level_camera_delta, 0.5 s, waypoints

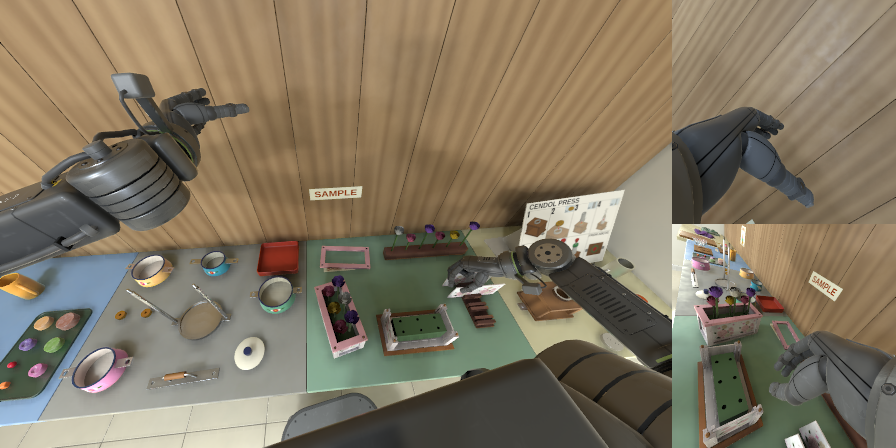R 322 550 274, -26 94 -23, -73 -4 68, 16, tips 13 25 104, 20 53 106, 5 53 105, -8 34 55, -18 33 50. L -181 134 377, 55 4 83, 84 -1 -55, 81, tips 13 10 103, 18 -89 104, 3 -90 105, -11 -90 102, -24 -88 86. Base. Camera 756, 0 74 67, 100 0 0

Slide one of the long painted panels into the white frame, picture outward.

R623536547493568511501t500500500i500500500m500500500r500500500l500500500 L500500500500500500500 B500500500
